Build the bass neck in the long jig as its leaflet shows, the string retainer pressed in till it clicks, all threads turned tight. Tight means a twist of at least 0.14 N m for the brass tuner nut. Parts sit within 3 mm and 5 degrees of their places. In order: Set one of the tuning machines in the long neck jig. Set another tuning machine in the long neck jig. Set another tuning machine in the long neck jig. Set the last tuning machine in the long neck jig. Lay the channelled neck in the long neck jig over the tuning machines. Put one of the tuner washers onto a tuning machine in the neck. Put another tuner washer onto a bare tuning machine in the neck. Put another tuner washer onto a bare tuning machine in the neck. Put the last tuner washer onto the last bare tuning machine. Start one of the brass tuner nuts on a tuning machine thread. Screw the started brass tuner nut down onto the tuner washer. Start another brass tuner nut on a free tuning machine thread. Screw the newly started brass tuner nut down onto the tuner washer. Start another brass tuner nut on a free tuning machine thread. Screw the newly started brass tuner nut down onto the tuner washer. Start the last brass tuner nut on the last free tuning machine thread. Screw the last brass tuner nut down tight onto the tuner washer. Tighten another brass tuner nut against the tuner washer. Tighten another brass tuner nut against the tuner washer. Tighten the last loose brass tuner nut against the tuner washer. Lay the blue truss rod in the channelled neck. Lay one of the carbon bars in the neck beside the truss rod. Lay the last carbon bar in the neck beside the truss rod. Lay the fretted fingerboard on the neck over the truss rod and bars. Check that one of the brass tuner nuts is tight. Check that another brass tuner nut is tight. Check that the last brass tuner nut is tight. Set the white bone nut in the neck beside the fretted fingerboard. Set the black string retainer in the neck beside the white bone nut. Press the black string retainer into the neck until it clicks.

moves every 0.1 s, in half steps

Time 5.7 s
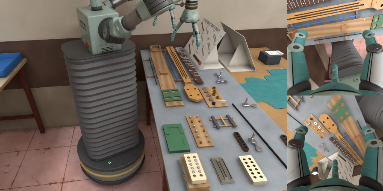C533 R552593522500600500456500590142t500418647i571541647m429541647e508536467 L533594602500600500544500410142t500582647i571459647m429459647e488549655

R496496501 L496498501t500499500i499500500m501501500
L497504505500498500500t500491500i492505500m508505500
L499514511500496500500t500488500i490506500m510506500
L501536526500490500500t500489500i490506500m510505500
L505558539500486500500t500492500i491505500m510505500
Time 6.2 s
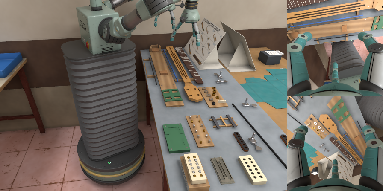C533 R552592522500600500456500590142t500418647i571541647m429541647e508536467 L533596604500600500546500411124t500570647i561465647m439465647e488551656

R498498501 L508586554502480499500t500494500i490506500m510505500
L511606567502474499500t500495500i490505500m509506500
L510622574502470499500t500495500i490505500m509506500
L511626576500470500500t500493500i490506500m510506500
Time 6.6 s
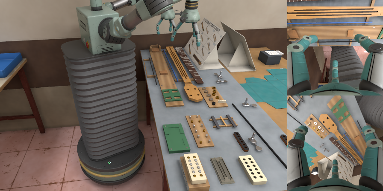C533 R552593522500600500456500590142t500418647i571541647m429541647e508536467 L535613614500600501558501418101t500563647i549471647m451472647e488562665

L511628576502470499500t500492500i490506500m510506500e488604553
L511628573500470497500t500491500i490506500m510506500e489600542
L510622569500472497500t500491500i490506500m510506500e486592536
Re504504505 L508612560502476499500t500492500i489506500m511506500e486580526
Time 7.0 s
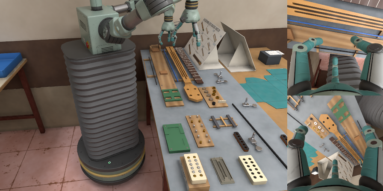C533 R552593522500600500456500590142t500418647i571541647m429541647e508537467 L538636627501600501571500430075t500552647i537479647m463479647e485579674

L504584544500484500500t500491500i489506500m511506500
L503560527502490499500t500488500i489507500m511506500
L499536514t500488500i489507500m511506500
Lt500487500i490506500m510506500
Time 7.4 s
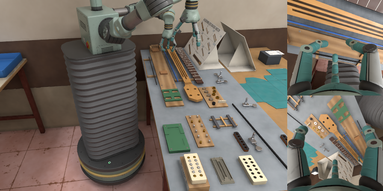C533 R552593522500600500456500590142t500418647i571541647m429541647e508536467 L539649633501600501577501436046t500538647i524486647m476486647e484588676

Lt500487499i494503499m505503499
Lt500487499i497502499m504502499
Lt500495498i492504497m508505497
Lt500486494i478513488m522513488
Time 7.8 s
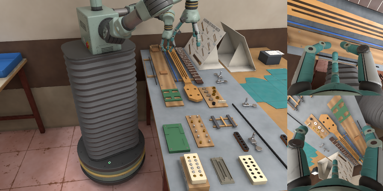C533 R552593522500600500456500590142t500418647i571541647m429541647e508536467 L539649633501600502577500436025t500524646i516490646m483490646e484588676

Lt500498500i498501499m502501499
Lt500488496i489507493m511506493
L496494501t500504503i511493505m490493505
Lt500503503i510494505
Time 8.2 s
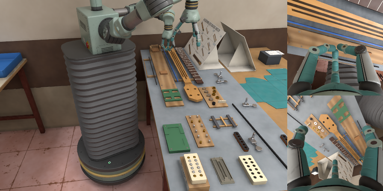C533 R552593522500600500456500590142t500418647i571541647m429541647e508536467 L539649633501600502577500436005t500515643i507497642m493496642e484588677

Lm490494505
hold
hold
B500499498
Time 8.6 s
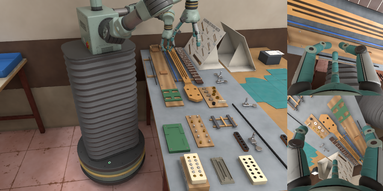C533 R552593522500600500456500590142t500418647i571541647m429541647e508536467 L539649633501600502577500436023t500520647i517490646m483490646e483588677

B500497492
B501494482
B502491471
B502488461
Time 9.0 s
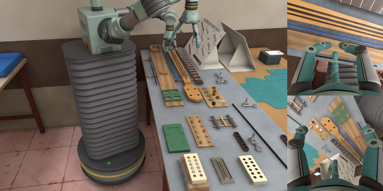C533 R551592515500600500460500592142t500418647i571541647m429541647e505536461 L542649627501600501574500433023t500520647i517490647m483490646e489588672

B502485452
B502483443
L496496498 B503480435
B503478429
